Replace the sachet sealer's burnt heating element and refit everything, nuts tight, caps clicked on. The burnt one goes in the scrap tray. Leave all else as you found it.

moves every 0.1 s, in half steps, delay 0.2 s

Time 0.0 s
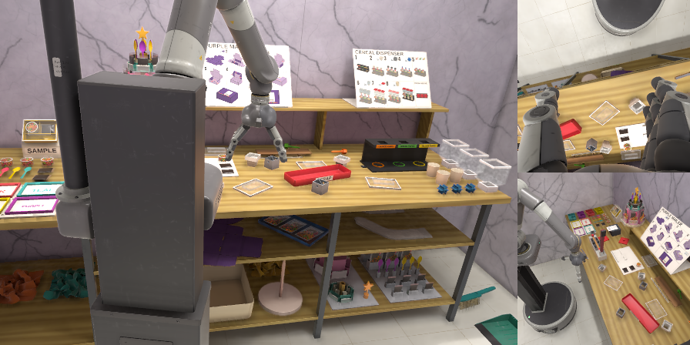C524 R508625569500600500400500506152t500408676i530590678m500590678r470590678e470489507

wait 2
R500498500e498504496
Re498508490
Re496514486
Re496518484
Re494520482
Re494524480
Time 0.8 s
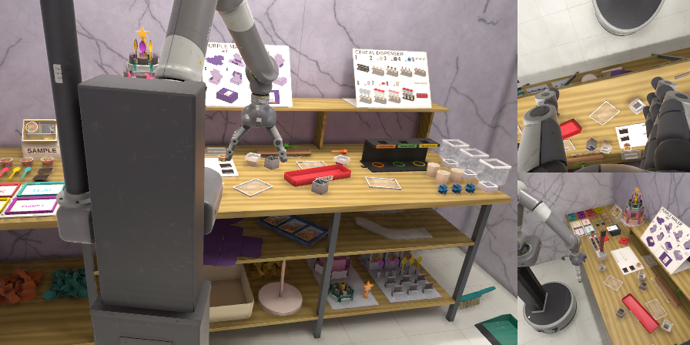C524 R508625569500600500400500506152t500408676i530590678m500590678r470590678e469490506

Re494526478
R500498500e494528478
Re496530478
Re496532478
Re496532480
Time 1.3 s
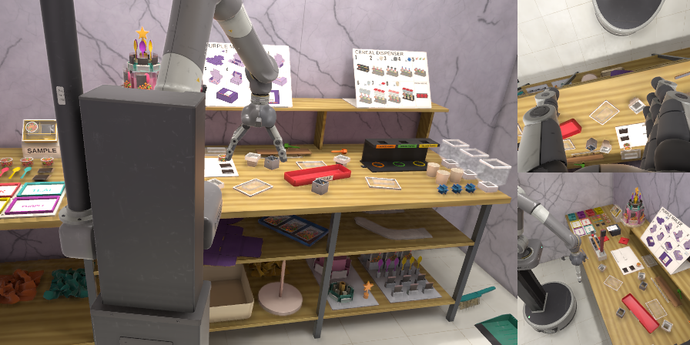C524 R508625569500600500400500506152t500408676i530590678m500590678r470590678e468497500

Re496532482
Re496530484
R500502500e496526488
Re498522490
Re500518492
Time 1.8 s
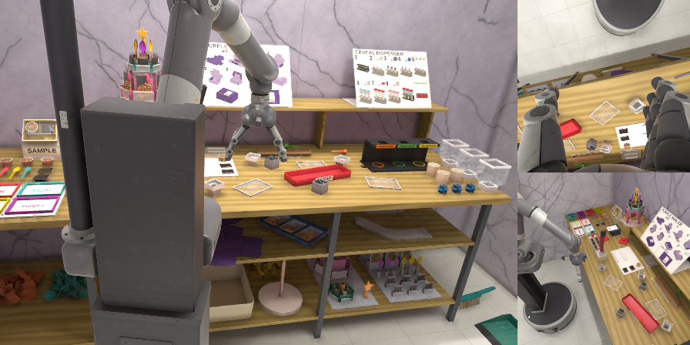C524 R508625569500600500400500507152t500408676i530590678m500590678r470590678e466506494

R500502500
Re500508498
hold
hold
hold
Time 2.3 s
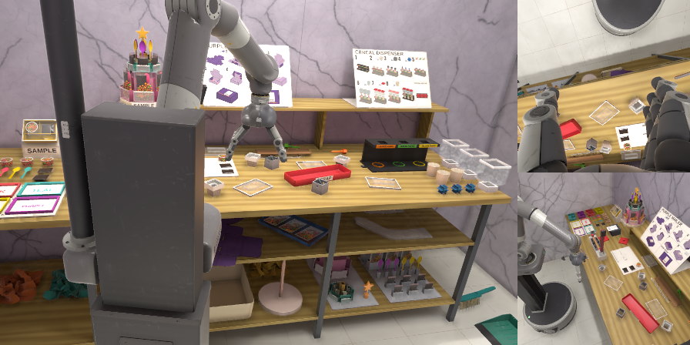C524 R508625569500600500400500506152t500408676i530590678m500590678r470590678e466510492

hold
B500500498
B500500492
B500500481
R502500500 B500500469
B500500459
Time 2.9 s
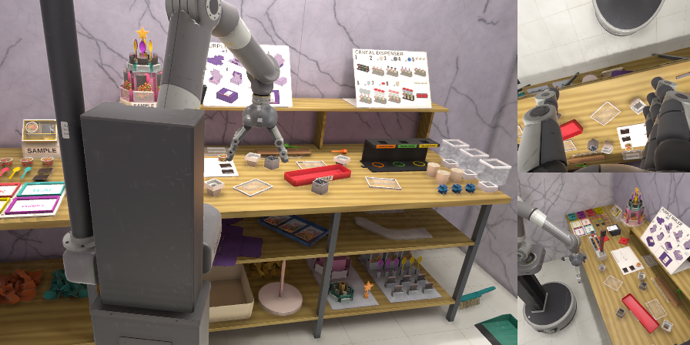C524 R510625568500600500400500508152t500408676i530590678m500590678r470590678e466510492

R502500498 B500500450
B500500442
R502500500 B500500435
R502500500 B500500430
B500500426
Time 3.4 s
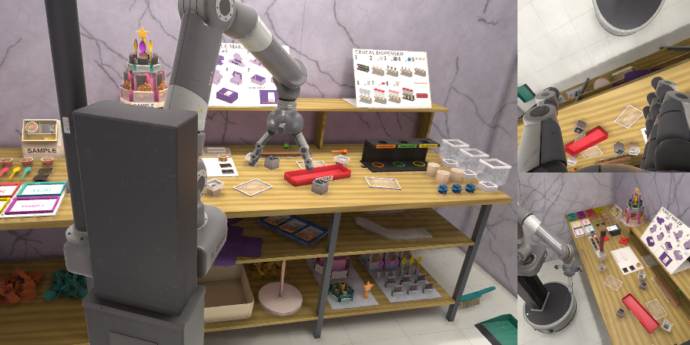C524 R535625554500600500404500529152t500408676i530590678m500590678r470590678e476510489

B500500424
B500500424
B500500425
B500500428
B500500432
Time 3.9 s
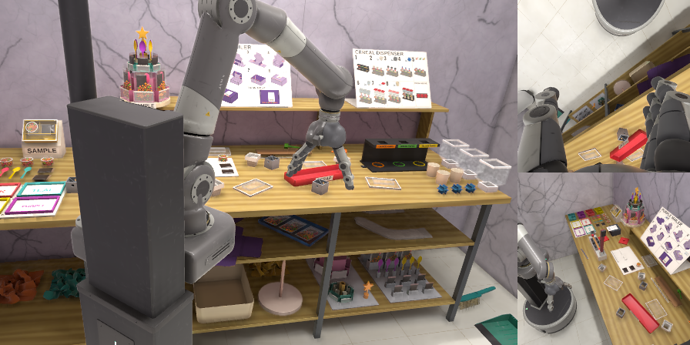C524 R562625527500600500417500556152t500408676i530590678m500590678r470590678e487510481

B500500438
B500500446
B500500455
R499500501 B500500464
B500500475
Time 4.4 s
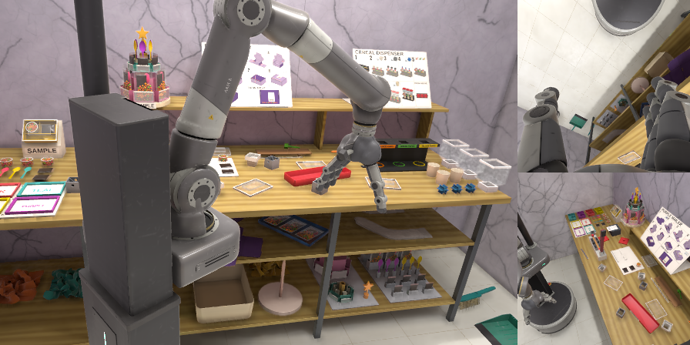C524 R578625501500600500432500573152t500408676i530590678m500590678r470590678e494510474

B500500486
R500500503 B502500495
B508500500
B518500501
B529500501
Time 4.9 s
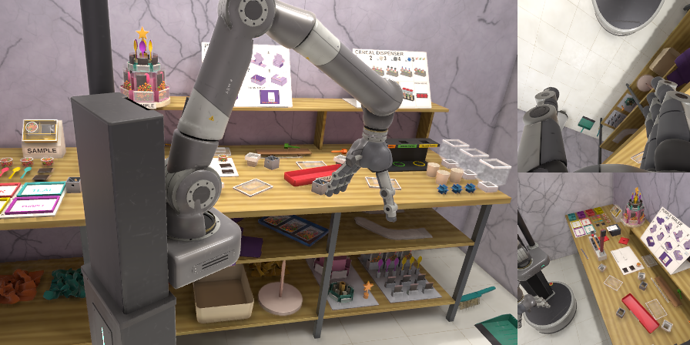C524 R581625495500600500435500576152t500408676i530590678m500590678r470590678e496510472

B539500501
B547500500
B553500500
B559500500
B563500500
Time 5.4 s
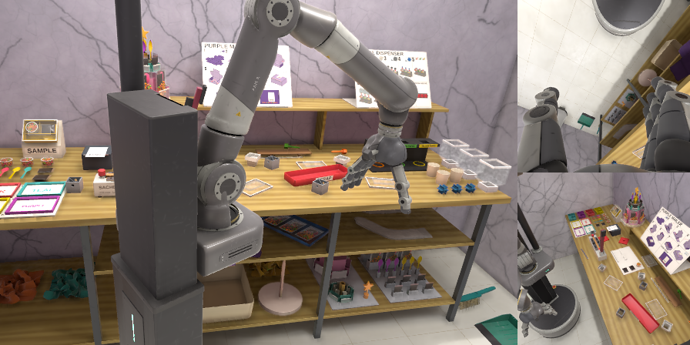C524 R596625509500600500435500576152t500408676i530590678m500590678r470590678e509510483

B565500500
R500500500 B565500500
B563500500
B559500500
B554500500
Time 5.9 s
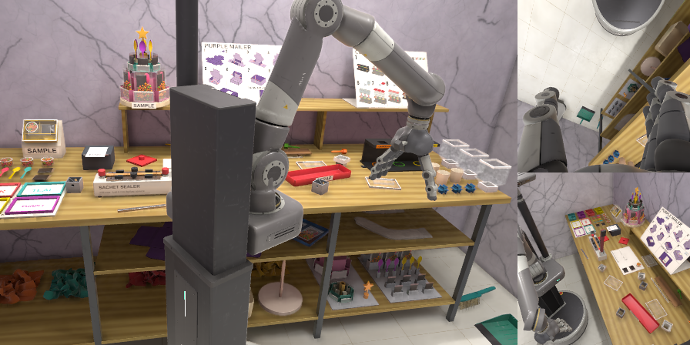C524 R623625532500600500435500576152t500408676i530590678m500590678r470590678e536510506

B548500500
B540500500
B530500501
B520500501
B509500500
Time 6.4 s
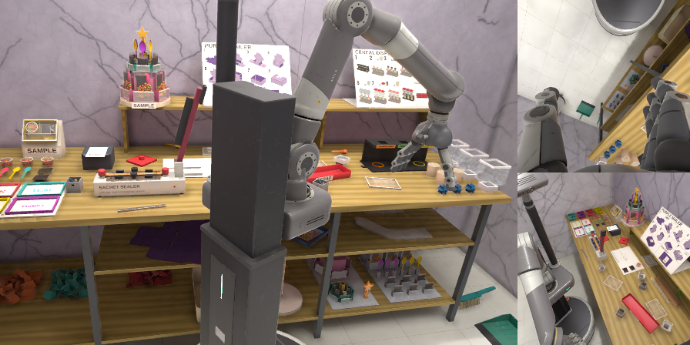C524 R644625549500600500435500576152t500408676i530590678m500590678r470590678e558510525

B502500503
B499500511
B499500522
R499500504 B500500532
B501500541
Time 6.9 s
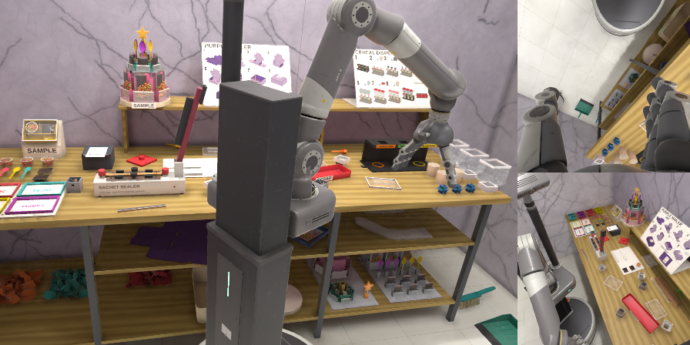C524 R645625554500600500434500575152t500408676i530590678m500590678r470590678e562510529

B500500549
B500500556
B500500563
B500500569
R498500501 B500500573
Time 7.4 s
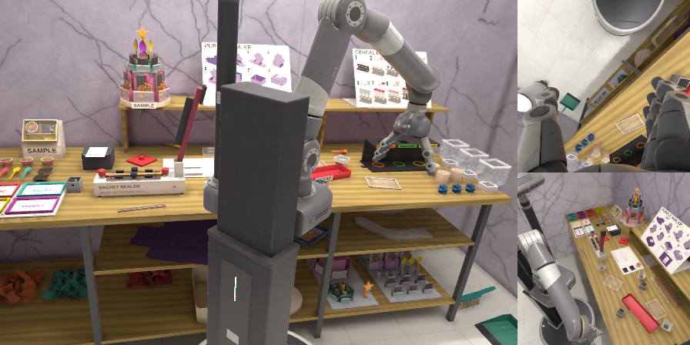C524 R634625576500600500421500561152t500408676i530590678m500590678r470590678e557510535

R498500501 B500500576
B500500578
B500500577
B500500576
B500500574
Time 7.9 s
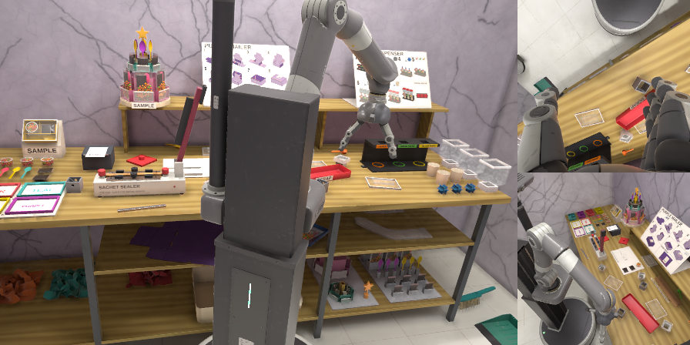C524 R605625608500600500406500533152t500408676i530590678m500590678r470590678e544510544

B500500571
B500500566
B500500560
B500500554
B500500545
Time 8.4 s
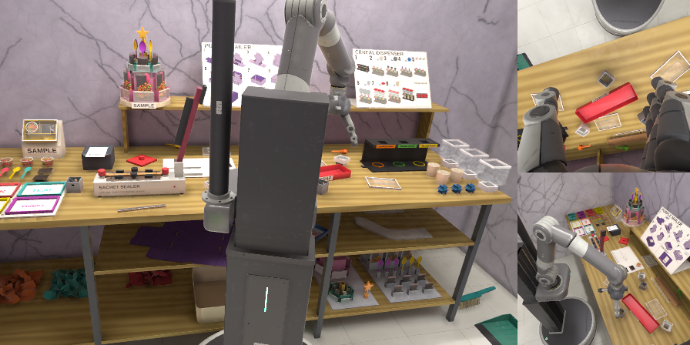C524 R577625624500600500400500509152t500408676i530590678m500590678r470590678e535510548

R502500500 B500500536
B500500527
R502500498 B500500517
R502500498 B500500507
hold
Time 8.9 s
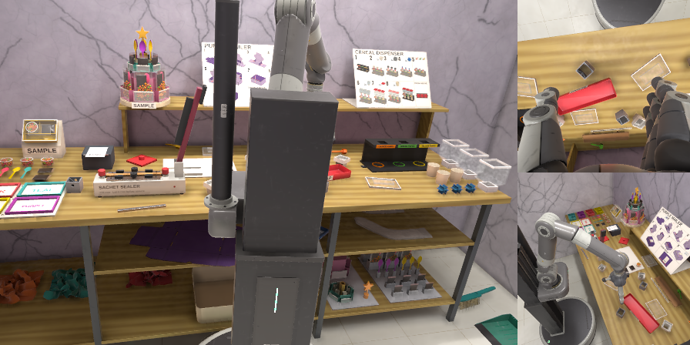C524 R559625631500600500400500494152t500408676i530590678m500590678r470590678e527510549

hold
hold
hold
Ri500505498r500505498
Ri500516492r500516492
Ri500522488r500522488
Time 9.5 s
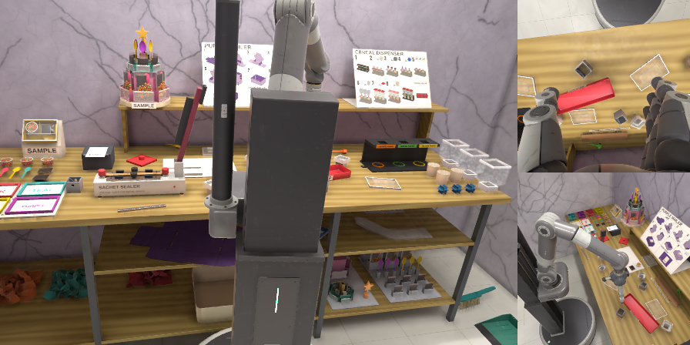C524 R558625631500600500400500494152t500408676i530590678m500590678r470590678e527510549

Ri500522486r500522486
Ri500516489r500516489
Ri500512491r500512491
Ri500508494r500508494
Ri500505496r500505496
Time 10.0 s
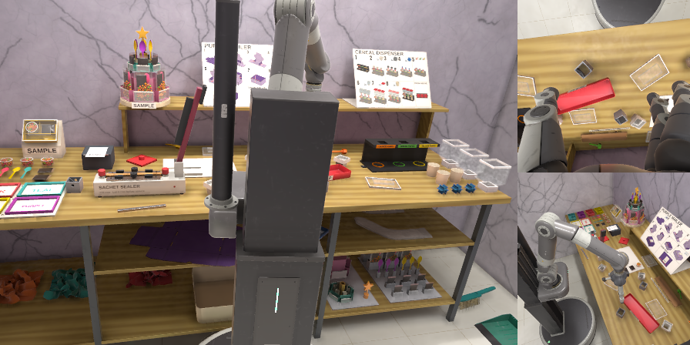C524 R558625631500600500400500494152t500407676i530618662m500590678r470618662e527510549

R498500500t500503500m500497500
R489498495t500512500m500489500
R477494487m500489500
R457488473t500510499m500490499
R434486461t500508499m500490499
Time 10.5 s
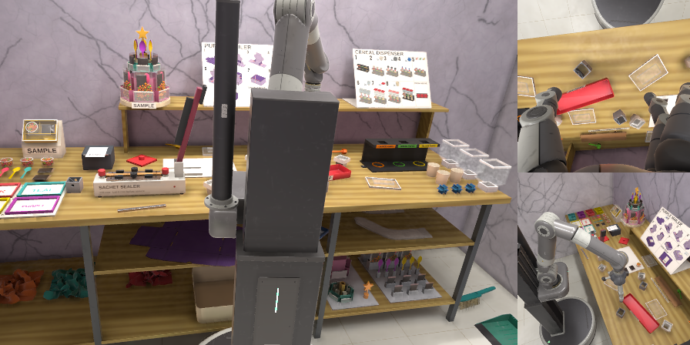C524 R556624630500600500400500494140t500417677i530625657m500580679r470625657e526510547

R417480451t500507500m500489500
R406478443t500507500m500488500
R402478441t500507500m500488500
R402478441t500507500m500488500
R402478443t500508500m500488500
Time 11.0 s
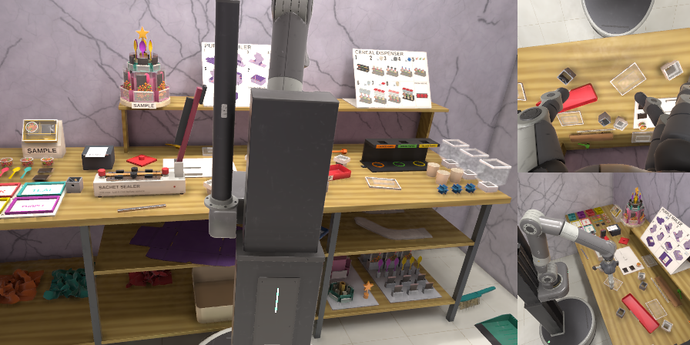C524 R535620617501600501400501494115t500427676i530625657m500565678r470625657e524506532

R399480447498502502500t500508499m500488500
R395482450498504502500t500509500m500488500
R392484456498508502500t500509500m500488500
R391490464500512502500t500510500m500488500
R387494470500516502500t500510500m500488500
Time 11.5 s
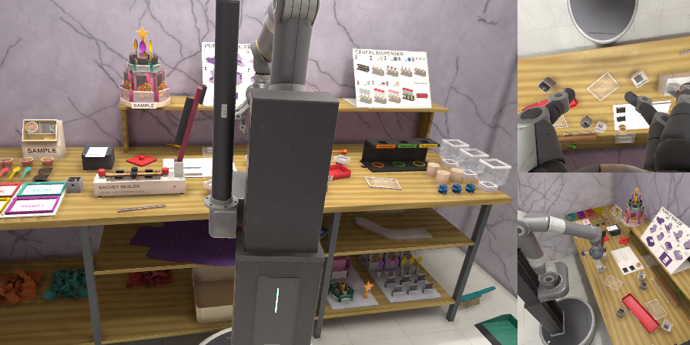C524 R507614602501600501400501496085t500438676i530625657m500546678r470625657e524505514

R384496475500520502500t500510500m500488500
R383498481500522504500t500511500m500495500
R383500483500522504500t500512500m500495500
R383500483500522502500t500512500
R383500485500522502500t500512500
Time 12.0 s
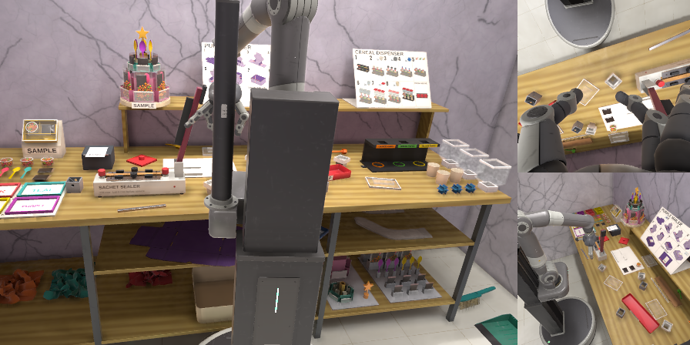C524 R475613595501600501401500514056t500452676i530625657m500531678r470625657e522505515

R383500485500522504500t500508500
R385500483502524504500t500507498i500498501m500489497r500498501
R385500483502524504500t500503500i500500499m500499500r500500499
R383500485502522504500t500506499i500499500m500494499r500499500
R383500485502522502500t500503500i500502499m500505501r500502499
